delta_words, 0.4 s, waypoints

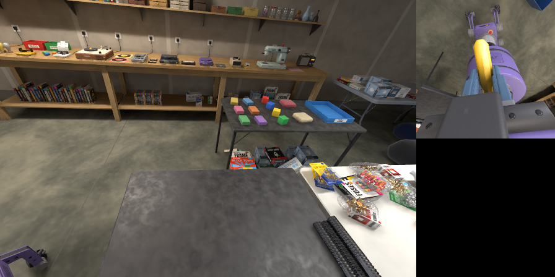R -1200 214 -113, 12 98 17, -82 0 57, 24. Base. Camera 725, 5 60 80, 100 -8 0

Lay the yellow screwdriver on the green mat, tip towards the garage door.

R right 1 near 2 tipaway 0 close 24 B610542456
